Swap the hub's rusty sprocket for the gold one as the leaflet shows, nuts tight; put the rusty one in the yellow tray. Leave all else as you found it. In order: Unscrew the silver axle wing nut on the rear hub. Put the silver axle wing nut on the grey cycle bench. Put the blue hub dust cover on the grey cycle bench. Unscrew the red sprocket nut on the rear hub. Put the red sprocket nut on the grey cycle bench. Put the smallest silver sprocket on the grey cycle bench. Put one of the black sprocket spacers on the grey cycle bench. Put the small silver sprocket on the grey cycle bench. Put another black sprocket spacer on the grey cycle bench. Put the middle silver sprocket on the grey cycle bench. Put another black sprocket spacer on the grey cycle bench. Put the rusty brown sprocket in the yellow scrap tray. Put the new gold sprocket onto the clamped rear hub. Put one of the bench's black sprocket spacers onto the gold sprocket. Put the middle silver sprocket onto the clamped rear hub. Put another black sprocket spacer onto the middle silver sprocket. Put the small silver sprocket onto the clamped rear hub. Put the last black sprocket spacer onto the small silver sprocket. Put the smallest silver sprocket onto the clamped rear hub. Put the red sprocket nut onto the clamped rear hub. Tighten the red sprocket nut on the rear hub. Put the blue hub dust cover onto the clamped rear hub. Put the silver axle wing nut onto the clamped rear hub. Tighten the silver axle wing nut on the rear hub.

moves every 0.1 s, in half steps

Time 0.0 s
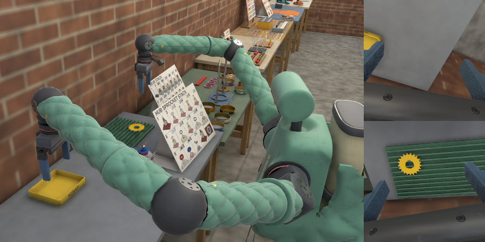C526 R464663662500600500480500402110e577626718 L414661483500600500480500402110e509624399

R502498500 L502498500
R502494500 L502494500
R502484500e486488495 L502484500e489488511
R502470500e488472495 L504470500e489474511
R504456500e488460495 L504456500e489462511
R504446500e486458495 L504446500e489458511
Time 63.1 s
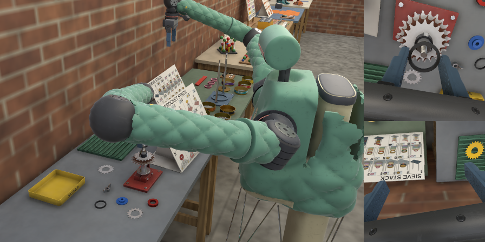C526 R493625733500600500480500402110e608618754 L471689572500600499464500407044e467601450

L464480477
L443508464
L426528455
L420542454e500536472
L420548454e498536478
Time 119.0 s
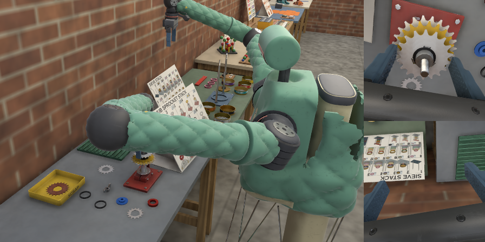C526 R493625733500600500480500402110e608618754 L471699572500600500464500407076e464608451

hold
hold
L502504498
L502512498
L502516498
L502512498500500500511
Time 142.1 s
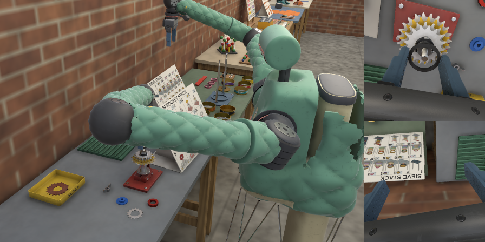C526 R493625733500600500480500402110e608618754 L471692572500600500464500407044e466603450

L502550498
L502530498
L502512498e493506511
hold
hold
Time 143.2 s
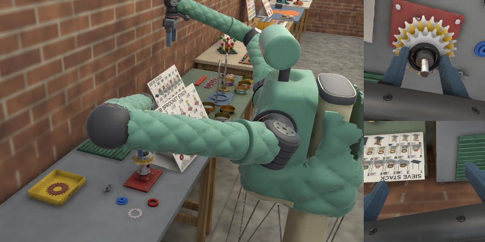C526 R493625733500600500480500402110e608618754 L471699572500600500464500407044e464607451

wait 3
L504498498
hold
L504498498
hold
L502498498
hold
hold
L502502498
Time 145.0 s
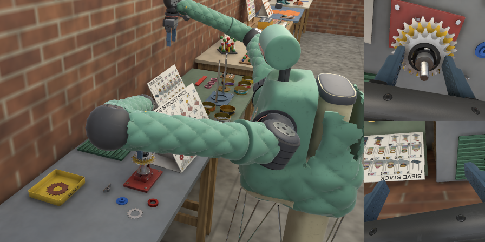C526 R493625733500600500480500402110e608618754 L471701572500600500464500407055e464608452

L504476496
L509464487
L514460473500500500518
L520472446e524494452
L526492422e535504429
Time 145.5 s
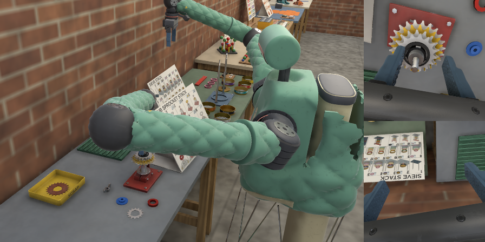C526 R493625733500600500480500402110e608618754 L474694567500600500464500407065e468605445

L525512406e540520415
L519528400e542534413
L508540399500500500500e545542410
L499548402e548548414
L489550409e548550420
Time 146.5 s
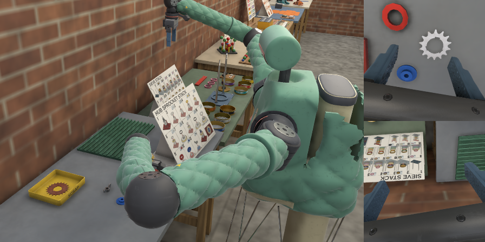C526 R493625733500600500480500402110e608618754 L471718521500600500464501407073e494626403

L486544473
L495528488
L500512496
hold
L502498498
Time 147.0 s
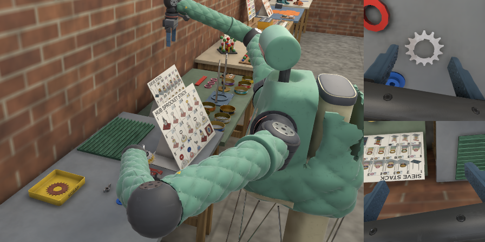C526 R493625733500600500480500402110e608618754 L468725518500600500464500407073e495629401

hold
hold
hold
L500498498
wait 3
L502508498
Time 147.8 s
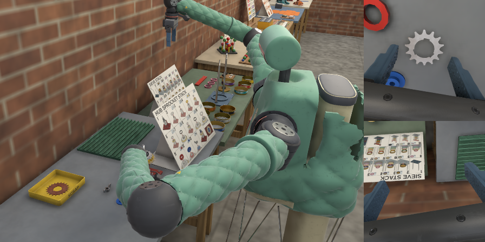C526 R493625733500600500480500402110e608618754 L468725518500600500464500407073e495629401

L500518500
L500526500
L500530498
L502524496e487508513
L502514498e489500509
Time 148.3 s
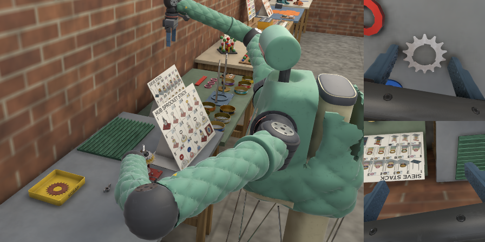C526 R493625733500600500480500402110e608618754 L468732518500600500464500407073e493632402

hold
hold
hold
L502502498500500500478
hold
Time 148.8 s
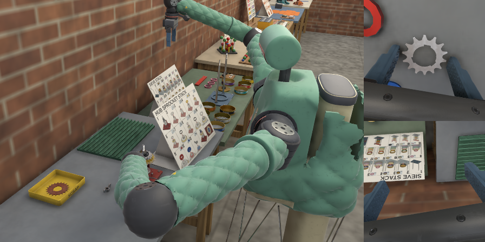C526 R493625733500600500480500402110e608618754 L468732518500600500464500407060e493631403

hold
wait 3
L502490498
L504476500
L502452506
L503430516
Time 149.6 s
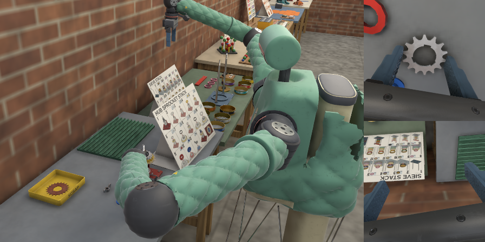C526 R493625733500600500480500402110e608618754 L468728518500600500464500407060e494630402

L502414532e484460521
L503408546e473450536
L504410560e462446549
L505416568e456450555
L504418576e451448568
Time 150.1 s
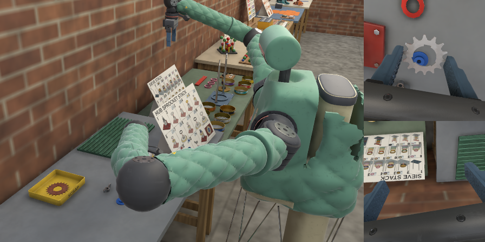C526 R493625733500600500480500402110e608618754 L469705532500600500464500407060e488618411

L506424578e451450572
L506430584e450450580
L506436586e452452582
L505442592e451456592
L505450592e453462596
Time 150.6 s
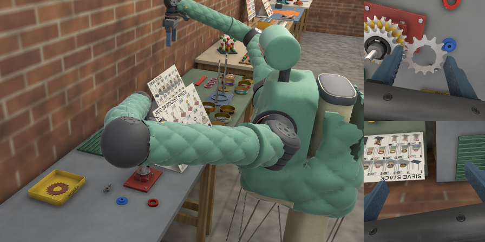C526 R493625733500600500480500402110e608618754 L470688554500600500464500407060e476604431

L507466588502500500500e457470593
L506484578
L504512556
L502536532
L503554512
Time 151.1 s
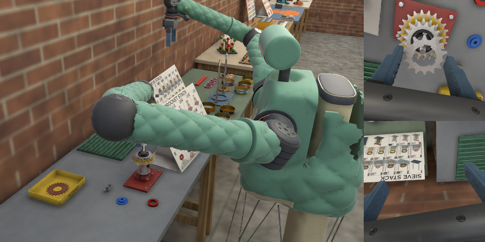C526 R493625733500600500480500402110e608618754 L470687572500600500464500407060e468601449

L502560500
L502550496e483528519
L502530498e489514515
L502512500
hold
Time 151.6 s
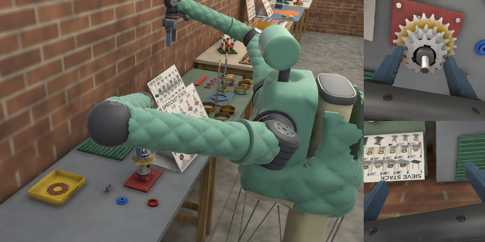C526 R493625733500600500480500402110e608618754 L470699572500600500464500407060e465606452

hold
L502496496
hold
hold
hold
hold
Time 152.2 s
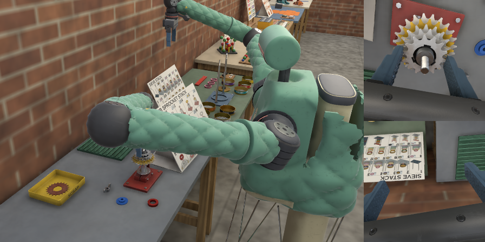C526 R493625733500600500480500402110e608618754 L470698572500600500464500407060e465606452

hold
L504498496
L504500496
L502502496
L502502498
hold
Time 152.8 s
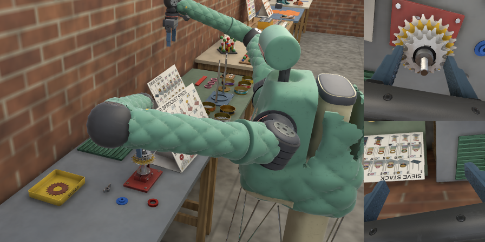C526 R493625733500600500480500402110e608618754 L471699572500600500464500407060e465606451

L502500498
hold
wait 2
L502498498500500500511
hold
hold
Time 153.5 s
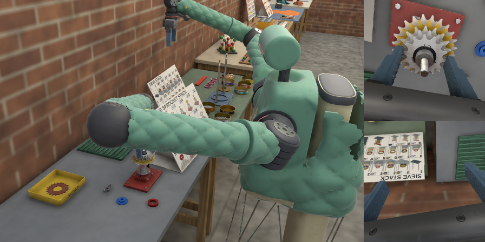C526 R493625733500600500480500402110e608618754 L471699572500600500464500407063e465606452

hold
hold
hold
L502488498
L504478496
L515472489
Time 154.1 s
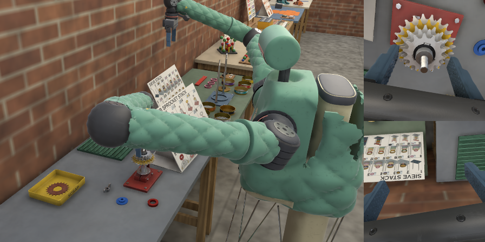C526 R493625733500600500480500402110e608618754 L471697572500600500464500407071e465605451

L528474478500500500483
L545490457
L554510440e519508454
L552532424e522520442
L542544419500502500500e523532436
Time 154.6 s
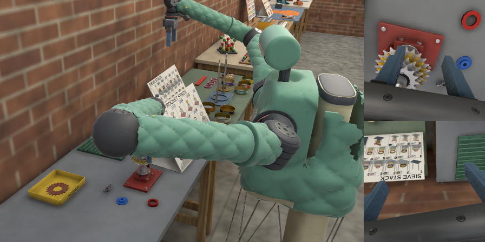C526 R493625733500600500480500402110e608618754 L483699558500600500464500407054e470606440

L532554415e527544430
L520560416e531546428
L506564417
L498566422
L493566434
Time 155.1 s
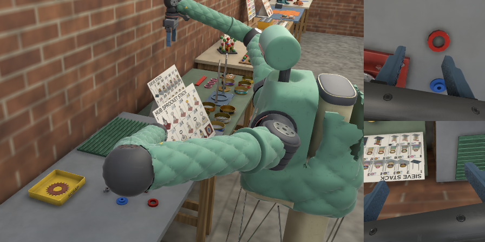C526 R493625733500600500480500402110e608618754 L485716537500600500463501407054e480618420

L490560451
L494544472e503524490
L499528488
L500512498
hold
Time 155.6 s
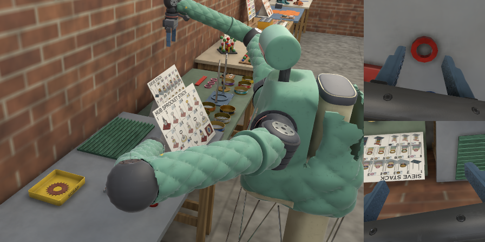C526 R493625733500600500480500402110e608618754 L484725533500600500463500407054e482625415

hold
hold
L502506498
L502514498
L502522498
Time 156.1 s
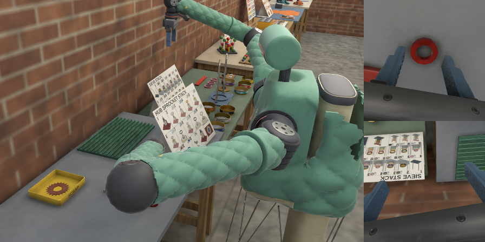C526 R493625733500600500480500402110e608618754 L484727533500600500463500407054e482625415

L502526498
L502522498
L500512498
hold
hold
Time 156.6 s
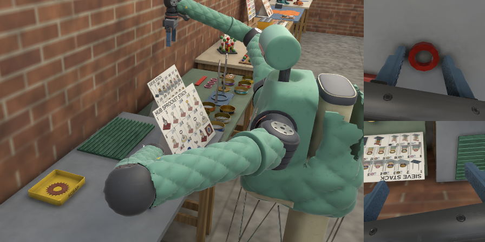C526 R493625733500600500480500402110e608618754 L484731533500600500463500407054e481628416

L502498500500500500478
hold
hold
hold
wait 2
L502488498
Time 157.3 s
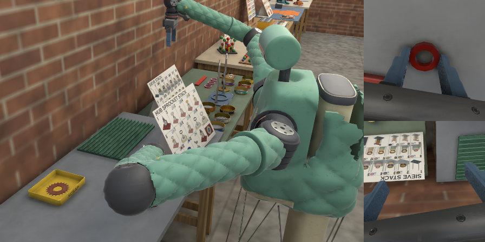C526 R493625733500600500480500402110e608618754 L484731533500600500463500407041e481628416

L502474498500496500500
L502454500500484500500e504476502
L500438504500472500500e506468500
L497428510500466500500e504466502
L495426516500464500500e499466510
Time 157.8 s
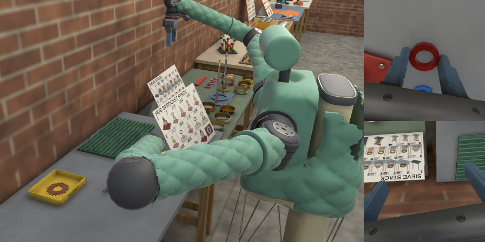C526 R493625733500600500480500402110e608618754 L483719534500600500480500402041e483622415

L494428521500462500500e493462519
L492430527500462500500e490460523
L490432533500462500500
L489434537500464500500
L487438541500464500500
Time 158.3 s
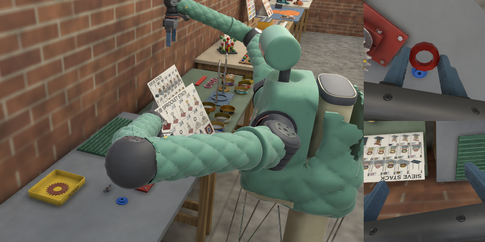C526 R493625733500600500480500402110e608618754 L481701542500600500514500401041e481612421

L487442545502462500500
L484446549502462500500e476460554
L484450551500464500500
L482454555500464500500
L482458559500462500500
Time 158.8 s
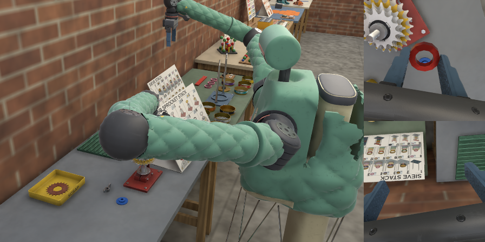C526 R493625733500600500480500402110e608618754 L477689554500600500543500410041e476601433

L481466562500462502500
L481478562500464502500e471474572
L484496553502468500500e473486566
L487514543502472500500
L494536521502482500500
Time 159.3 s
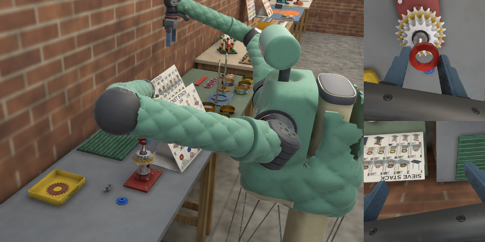C526 R493625733500600500480500402110e608618754 L472684570500600500569500428041e470595449

L498550506
L500544498500498502500
L502528498500498502500
L504514498
hold
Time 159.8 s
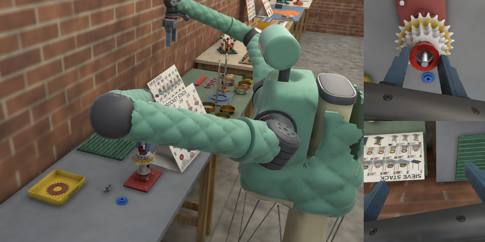C526 R493625733500600500480500402110e608618754 L471695572500600500574500433041e466600452

hold
hold
L502498498
L502500498
L502502498
L502502498
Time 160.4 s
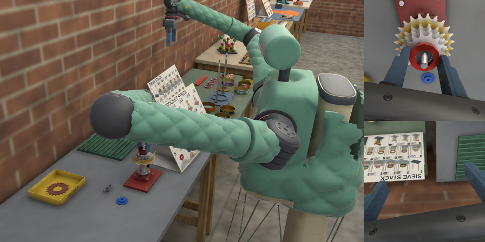C526 R493625733500600500480500402110e608618754 L471695572500600500574500433041e466600452

hold
hold
L502498498
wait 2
L500500498
L500504498
L502506498e495504510
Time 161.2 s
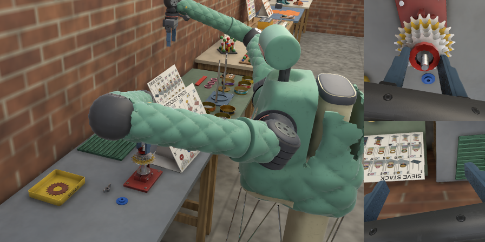C526 R493625733500600500480500402110e608618754 L471696572500600500574500433041e466601452

L502504498500508500500e495504510
L502500498500544500500e492512505
L502498498500584500500
L502498498500606500500e490524501
L502498498500612500500
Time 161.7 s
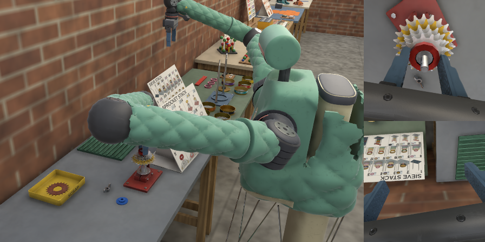C526 R493625733500600500480500402110e608618754 L471697572500600500533500405041e465604452

L502498498500612500500e492524503
L502500498500604500510
L502498498500568500500
hold
L502498498
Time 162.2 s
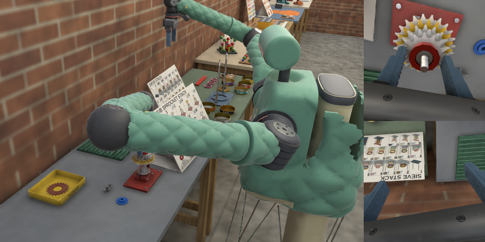C526 R493625733500600500480500402110e608618754 L471697572500600500464500407051e465608451

hold
L499498492
L499498484e502500494
L512498479e503498492
L528496478
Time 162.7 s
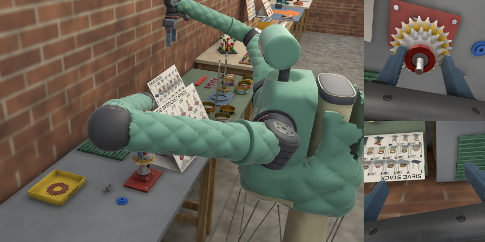C526 R493625733500600500480500402110e608618754 L472698570500600501464501407053e465607449

L530498466
L519498456
L500498452
L485498455
L473498464
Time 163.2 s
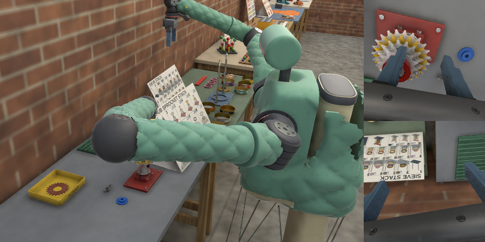C526 R493625732500600500480500402110e608618754 L474698560500600500463501407051e470609439

L466498474
L461498493e500500498
L458498507
L459498515
L463498521
